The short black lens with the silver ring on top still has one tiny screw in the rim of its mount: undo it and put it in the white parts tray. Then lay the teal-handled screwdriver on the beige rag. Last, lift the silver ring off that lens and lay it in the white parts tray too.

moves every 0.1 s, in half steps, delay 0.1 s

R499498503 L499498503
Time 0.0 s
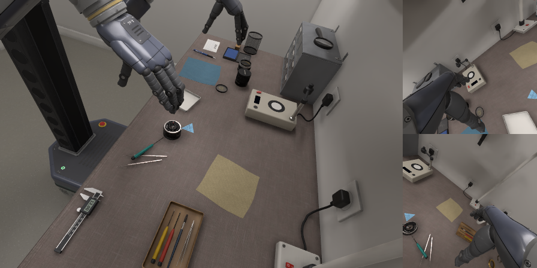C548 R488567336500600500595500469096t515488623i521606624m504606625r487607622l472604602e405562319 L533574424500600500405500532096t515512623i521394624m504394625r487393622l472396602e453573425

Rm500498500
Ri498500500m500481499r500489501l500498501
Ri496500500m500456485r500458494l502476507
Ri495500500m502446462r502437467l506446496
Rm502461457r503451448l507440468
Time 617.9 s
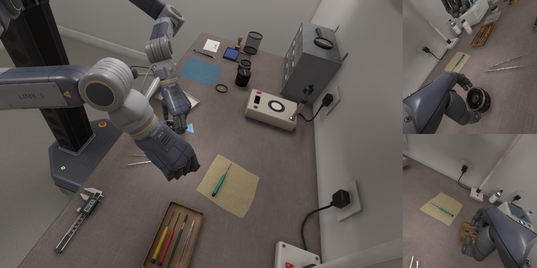C548 R505606319507599514588500453013t517528606i518567608m507544574r490541566l478539559e400573320 L499634376501600499441501581062t515492624i524414625m506415625r490459562l478460556e487592477

L497500499503500503500r500500502
L496502500r500500502l500500501
L496502500r500500502l500500501
L496504501r500500502
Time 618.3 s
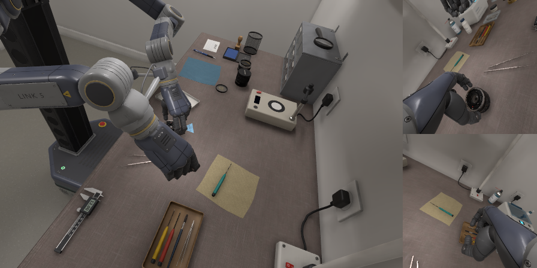C548 R505606319507599514588500453013t517528606i518567608m507544574r490541566l478539559e400573320 L499634376500600501441499581063t515492624i524414625m506415625r490460564l479461559e487592476

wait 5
L499500503t500499500i500501501m500501500
hold
L499500503t500495500i500505500m500505500
Li500504500m500505500
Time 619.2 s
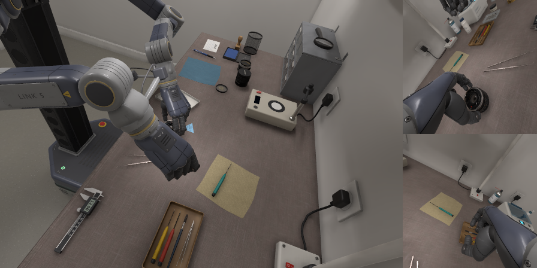C548 R505606319507599514588500453013t517528606i518567608m507544574r490541566l478539559e400573320 L499635376500600501441499581061t515491624i524415626m506416626r491460566l479461559e487592476

Lt500495500i500504500m500505500
Lt500497500i500501500m500501500
Lt501490500i500504500m500504499r500500499l500500499
Lt501483498i499507499m500507498r500500497l501500497
Lt501482498i499509499m500508498
Lt501482498i499510499m500509498r499500497l501499497
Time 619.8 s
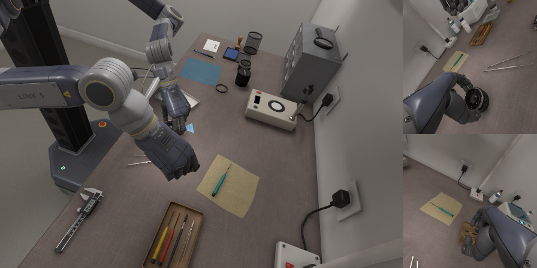C548 R505606319507599514588500453013t517528606i518567608m507544574r490541566l478539559e400573320 L499635376500600501441499581055t515488624i524418625m506419625r491460564l479461558e487592476

Lm500510498r499500497l501500497
Ll500500498
L499498503500500500500r500499497l500500498
hold
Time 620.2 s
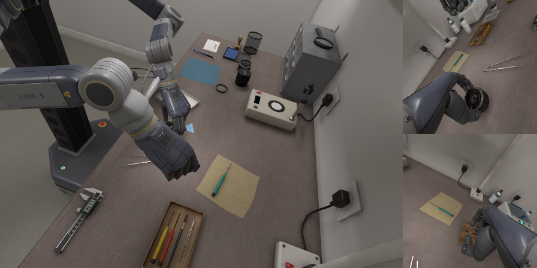C548 R505606319507599514588500453013t517528606i518567608m507544574r490541566l478539559e400573320 L499635376500600501441499581054t515488625i524418625m506420625r490460560l479461554e487592476

Lm500509498r500499497l500499498
hold
hold
L499496503r500499499l500499499
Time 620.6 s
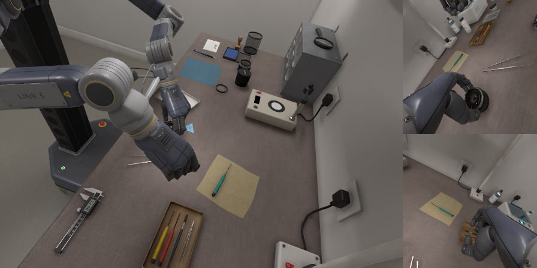C548 R505606319507599514588500453013t517528606i518567608m507544574r490541566l478539559e400573320 L499635376500600501441499581054t515488625i524418625m506420625r490459557l478460552e487592476

L499494503
hold
hold
Lt502481497i499509499m500508498r500499499l500499499
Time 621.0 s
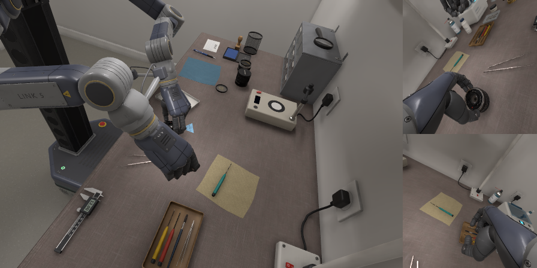C548 R504606319507599514588500453013t517528606i518567608m507544574r490541566l478539559e400573320 L499634376500600501441499581051t514487624i524420625m506422625r490458557l478459551e487592476

hold
Lt502486498m500507499
Lt502485498i499508499m500508499l501500501
hold
Lt501492499i500504500m500504499l500501500
Lt500499500i500499500m500499500l499500499
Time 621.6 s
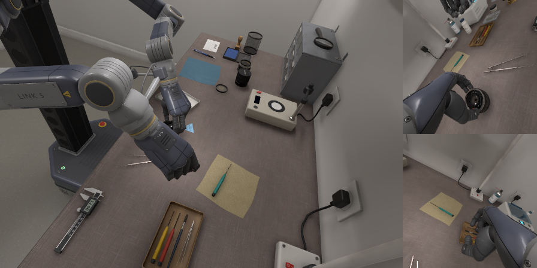C548 R504606319507599514588500453013t517528606i518567608m507544574r490541566l478539559e400573320 L499634376500600501441499581046t514484624i524422625m506424625r490457556l478458551e487591475

Lt500501500
Li500499500m500499500
hold
L497508503t500502500i500498500m500498499
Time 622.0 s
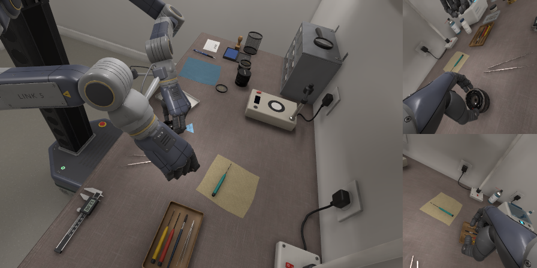C548 R504606319507599514588500453013t517528606i518567608m507544574r490541566l478539559e400573320 L499634376500600501441499581049t514485624i524420625m506422625r490457556l477458550e487591475

hold
hold
Lt501504500i500499500m500498500
hold
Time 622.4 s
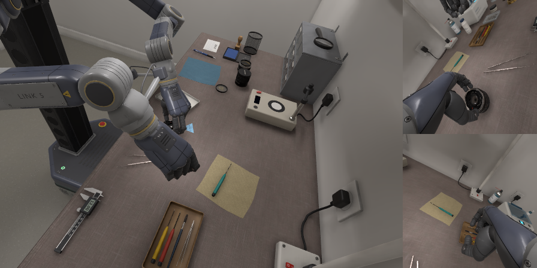C548 R504606319507599514588500453013t517528606i518567608m507544574r490541566l478539559e400573320 L499634376500600501441499581052t513486623i524419625m506420624r490457556l477458550e487591475

Lt501505501
Lt501502501
Lt501503501i500498500m500498501r500502504l501500501
L499500503t501501500i500497500m500497501r500501504l501502505
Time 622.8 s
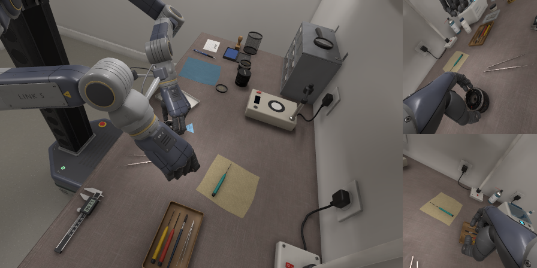C548 R505606319507599514588500453013t517528606i518567608m507544574r490541566l478539559e400573320 L499635376500600501441499581059t514491624i524417625m506418625r490458557l477458551e487592476

L499500503t501502500i500495500m500496501r500503504l502503505
L499500503497500497500i500497500m500497500r500501505l500501504
Lt500501500i500499500l500500502
L499498503497500499500r500499503l500500502
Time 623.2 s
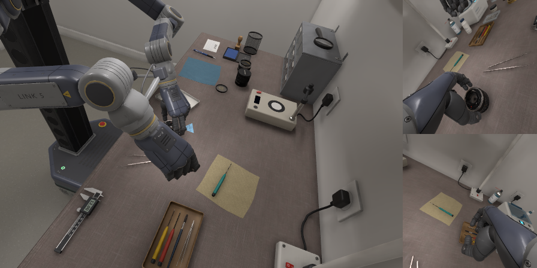C548 R505606319507599514588500453013t517528606i518567608m507544574r490541566l478539559e400573320 L499635376501600500441501581064t515493624i524413625m506414625r490460563l478460556e486593476

Lr500500502
Lr500500502l500500502
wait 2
L499500503t500497500i500502500m500502500l501501501
Lt500493500i500504500m500503500r500500498l501500499
L499500503t500498500i500501500m500501500r500500501l501500501
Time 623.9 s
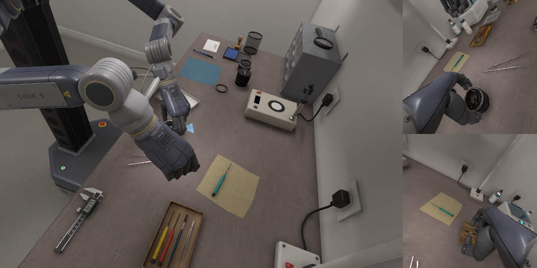C548 R505606319507599514588500453013t517528606i518567608m507544574r490541566l478539559e400573320 L499635376501600499441501581062t515492624i524414625m506415625r490459565l479461559e486593477

L499500503i500501500
hold
Lt500501500
hold
hold
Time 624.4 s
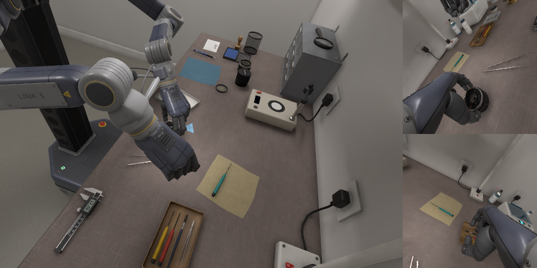C548 R505606319507599514588500453013t517528606i518567608m507544574r490541566l478539559e400573320 L499635376501600499441501581060t515491624i524416625m506416625r490459566l479461560e486593477

Lt500495500i500505500m500505500
hold
Lt500500499i499500500m500505500
Lt500495500i500502500m500501500r500500499
Lt501485499i499506500m500505499r500500497l500500498
Lt502476497i499511499m500509498
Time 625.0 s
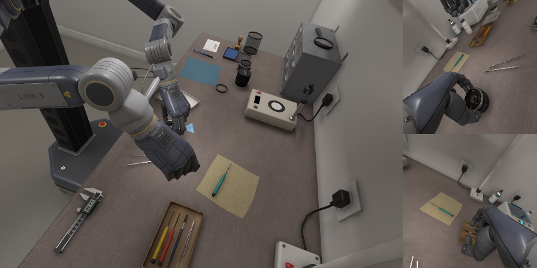C548 R505606319507599514588500453013t517528606i518567608m507544574r490541566l478539559e400573320 L499635376501600499441501581057t515490624i524418625m506419626r490459566l479461560e486593477

Lt502476497i499512499m500511498r500500497l501500497
Lt501476496i499514498m500512497r500500497
Ll501500498
Lr500500497l500500498
Ll500500498
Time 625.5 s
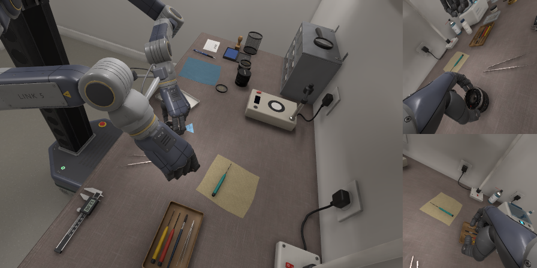C548 R505606319507599514588500453013t517528606i518567608m507544574r490541566l478539559e400573320 L499635376501600499441501581054t515488624i524418625m506420625r491460561l480461556e486593477

Lr499500497l500500498
hold
Lr500499498l500499498
hold
L499496503
Lt502476496r499499499l500499499
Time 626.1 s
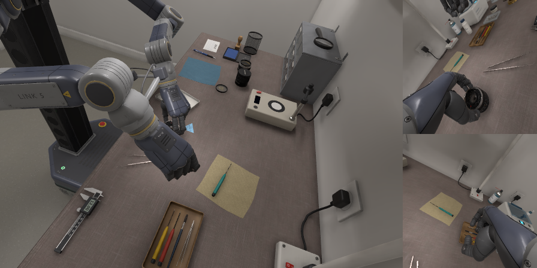C548 R505606319507599514588500453013t517528606i518567608m507544574r490541566l478539559e400573320 L499635376501600499441501581054t515488624i524418625m506420625r490459558l479460552e486593477

L499496503
hold
Lr500499499
hold
